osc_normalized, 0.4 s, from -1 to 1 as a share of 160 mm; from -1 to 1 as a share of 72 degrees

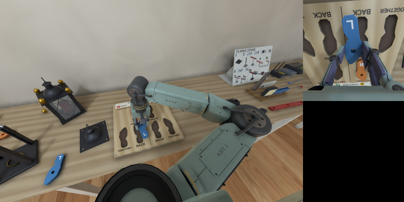R 551 -54 83, 0 1 -100, 6 100 1, 43. Base. Camera 234 -22 571, 68 -19 -71, -27 -96 0

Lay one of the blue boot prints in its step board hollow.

[0.012, -0.191, -0.056, -0.004, 0.003, -0.028, 0.45, 0.000, 0.000, 0.000]
